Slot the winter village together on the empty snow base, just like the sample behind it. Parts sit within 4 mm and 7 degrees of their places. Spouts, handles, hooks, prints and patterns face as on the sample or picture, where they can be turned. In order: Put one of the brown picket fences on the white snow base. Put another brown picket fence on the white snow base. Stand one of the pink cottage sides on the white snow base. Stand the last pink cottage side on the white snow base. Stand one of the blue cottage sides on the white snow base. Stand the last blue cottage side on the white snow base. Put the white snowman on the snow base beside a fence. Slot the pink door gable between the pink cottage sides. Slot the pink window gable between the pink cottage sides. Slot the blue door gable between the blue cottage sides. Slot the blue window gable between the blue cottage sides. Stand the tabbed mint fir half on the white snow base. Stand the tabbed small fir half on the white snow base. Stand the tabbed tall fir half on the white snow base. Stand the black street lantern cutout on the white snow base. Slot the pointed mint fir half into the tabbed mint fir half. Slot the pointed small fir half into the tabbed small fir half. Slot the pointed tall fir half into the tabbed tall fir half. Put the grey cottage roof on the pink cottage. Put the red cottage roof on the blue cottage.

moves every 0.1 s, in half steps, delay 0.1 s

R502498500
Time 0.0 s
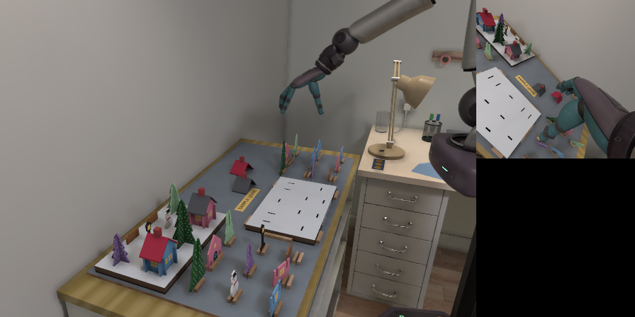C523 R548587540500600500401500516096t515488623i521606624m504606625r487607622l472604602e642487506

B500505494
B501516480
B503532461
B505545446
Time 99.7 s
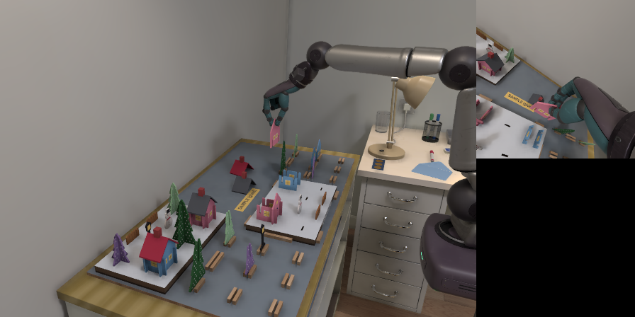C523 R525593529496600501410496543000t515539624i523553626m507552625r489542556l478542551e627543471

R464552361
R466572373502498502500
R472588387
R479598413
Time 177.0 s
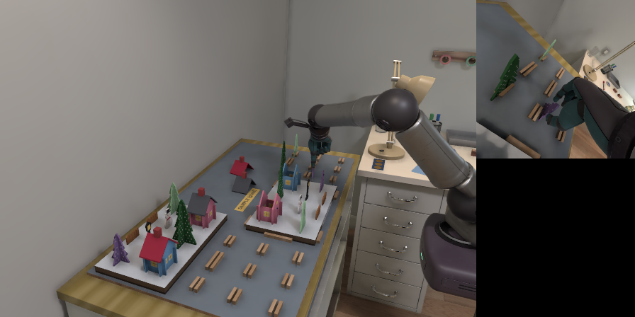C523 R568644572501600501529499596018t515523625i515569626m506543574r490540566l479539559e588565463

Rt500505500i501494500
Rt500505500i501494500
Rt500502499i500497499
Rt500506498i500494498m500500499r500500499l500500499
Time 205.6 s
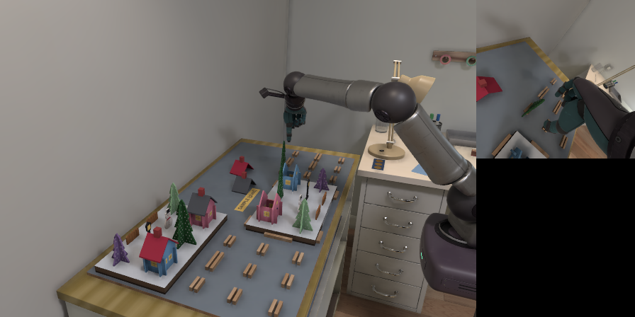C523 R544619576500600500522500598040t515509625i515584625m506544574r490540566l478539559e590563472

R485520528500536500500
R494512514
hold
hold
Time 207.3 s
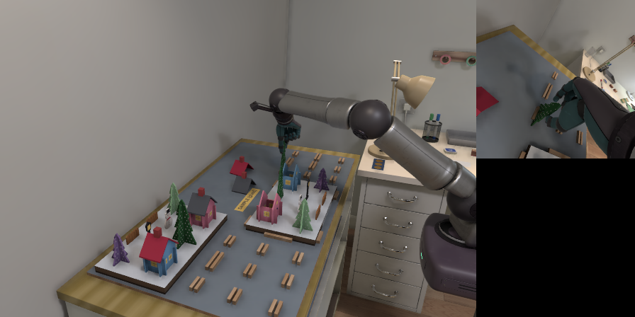C523 R541633580500600501541499591021t515520625i515569626m507544574r490540566l478539559e580575478

Rt500505500i500494500
Rt500505500i500494500
Rt500501500i500498500
Rt501505499i501494498
R502498500t501510498i502490497m500500497r500500497l501500498
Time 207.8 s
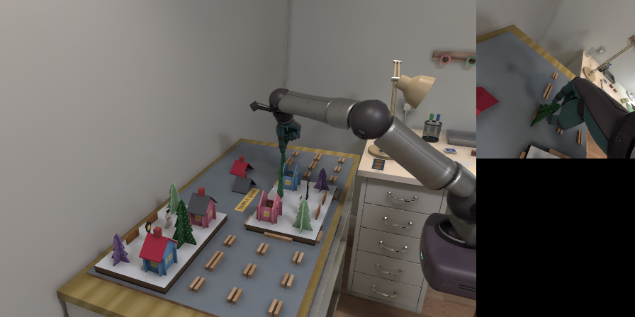C523 R541633580500600501541499591015t515524625i515563626m507544574r490540566l478539559e580575478

R502484498t501513497i502488496
R504468498498498500500m500500497r500500497l501501497
R504442496500486500500t501514497i502488497m500500497r500500497
R504422496500474500500m500500497r500500497l501500498
R502406492500460500500t501513497m500500497r500500497l500500498
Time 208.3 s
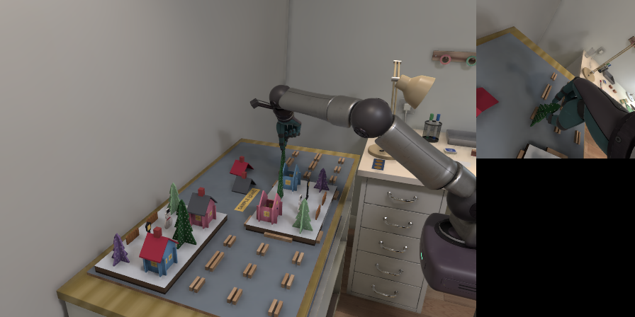C523 R541629580500600500540500592013t515525625i516562625m507544570r490540562l479540556e581574479

R500398488500454500500
R499396482500450502500i501487496m500500497r500500497l500500498
R497396476500450502500
R497400466500450500500m500500497r500501498l500501498e559448484
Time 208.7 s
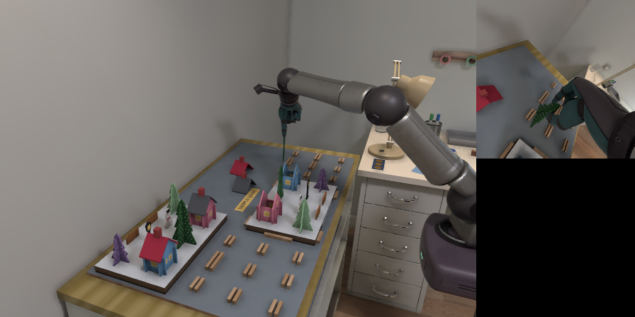C523 R541615578500600500518500598013t515526625i516562626m507544567r490540559l479540554e589565477

R495404456500450500500e559452480
R492412442500448500500m500501498r500501499l500501498
R490420432500448500500
R488432422500450500500m500501499r499501499l500501499
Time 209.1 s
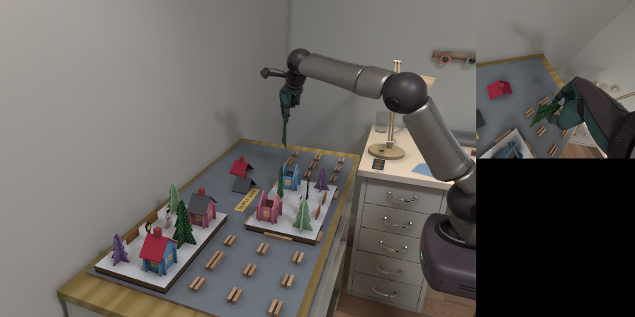C523 R539600572500600500491500600013t515526625i515562626m507544564r490541557l478541552e598557474

R485446411500450500500
R485462405500450502500
R483472399500448502500r500501499
R483484397498448500500
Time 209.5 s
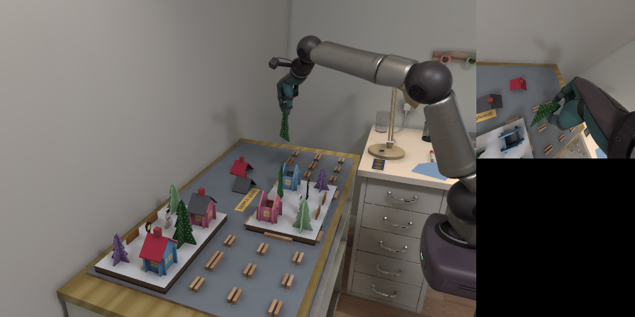C523 R537591559500600500465500594013t515526625i515562626m507545563r490542557l478542551e609550469

R483492395498448500500
R483500395498450500500
R483502395500450500500
R483506395500450500500
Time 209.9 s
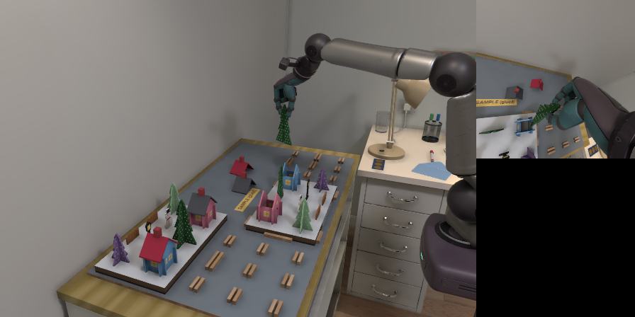C523 R534589543500600500441500580013t515526625i515562626m507545563r490543556l478542551e620545465

R483510395500450500500
R483518399500450500500
R485526407498450502500
R490534430498454502500
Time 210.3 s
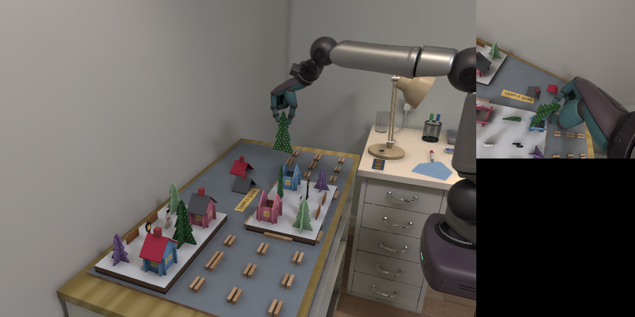C523 R531591527500600500421500562013t515526625i515562626m507545563r490543556l478542551e629542464

R495536456498462502500
R499528478500474500500
hold
hold
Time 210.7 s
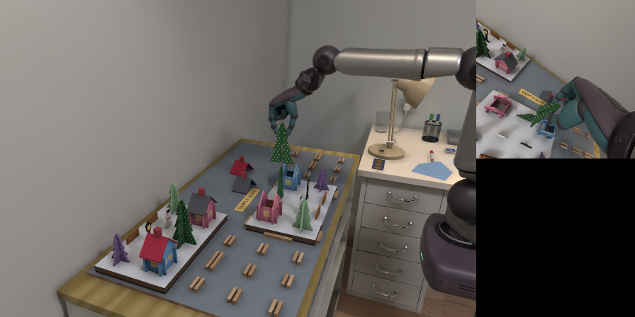C523 R529596518500600500410500543013t515526625i515562626m507545563r490543556l478542551e632542465

hold
R504500500
hold
hold
R506500500500500504500
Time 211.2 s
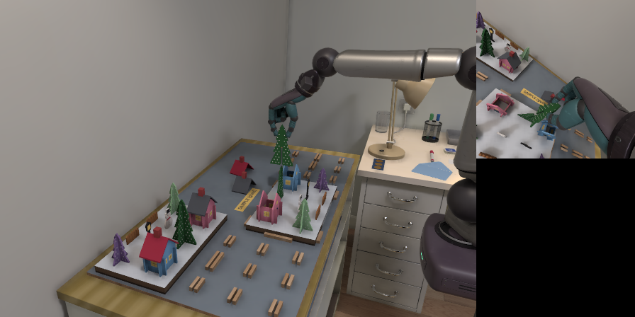C523 R529597517500600500409500541013t515526625i515562626m507545563r490543556l478542551e632542465

R508504498502500506500
R510506498502500506500
R508508500
R504512500
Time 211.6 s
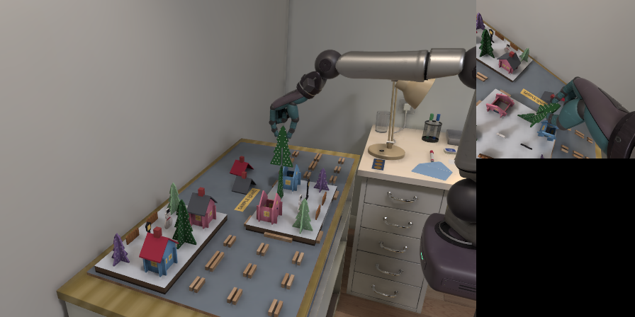C523 R530598517498600501409498541013t515526625i515562626m507545563r490543556l478542551e634541465

R502518500
R502528500
R504538500
R504546500
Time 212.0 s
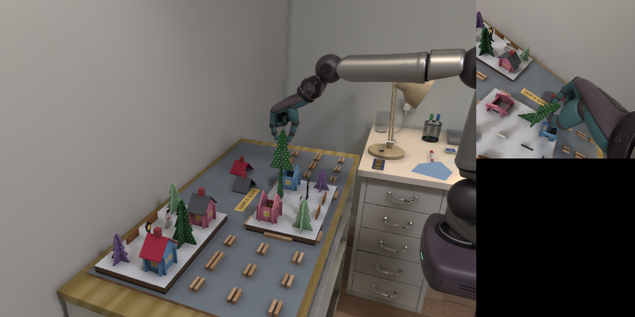C523 R530601517497600501409497541013t515526625i515562626m507545563r490543556l478542551e634541465

R504552502
R502556502
R502552502t501513497i502486496
R502538500
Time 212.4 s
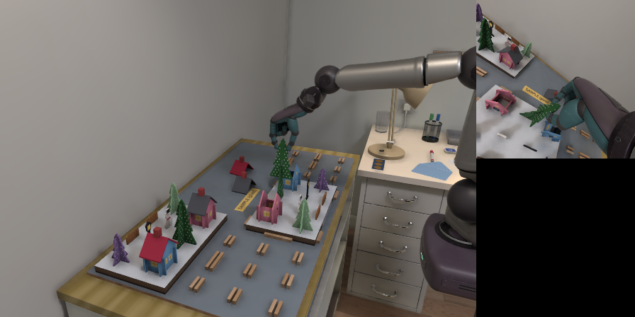C523 R530609518497600501409497541013t515526625i515562626m507545563r490543556l478542551e633541465

hold
hold
hold
hold
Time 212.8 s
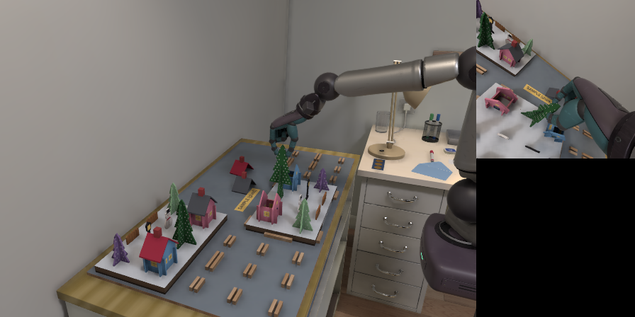C523 R530612517497600501409497541013t515526625i515562626m507545563r490543556l478542551e632541465

hold
R502502500
R502504500502502500500
R502508500
R502514500
R502526500
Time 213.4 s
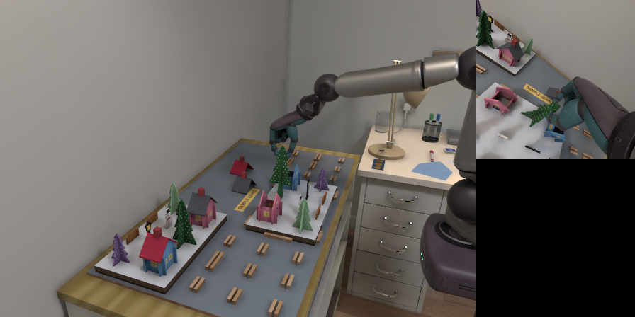C523 R530613517497600502409497541013t515526625i515562626m507545563r490543556l478542551e632542465

R502536500
R502544500
R502550500
R502552500e478504495
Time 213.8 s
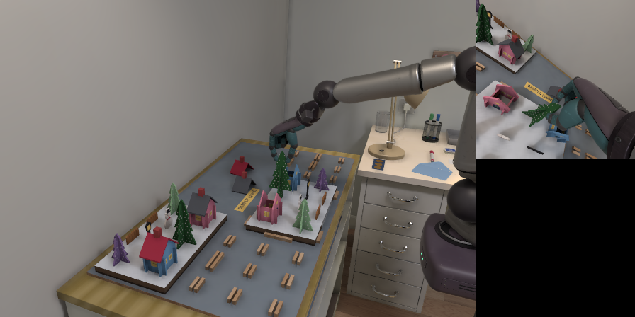C523 R530618517497600502409497542013t515526625i515562626m507545563r490543556l478542551e631542465

R502552500
R502550500
R500548500500500498500
R502536502
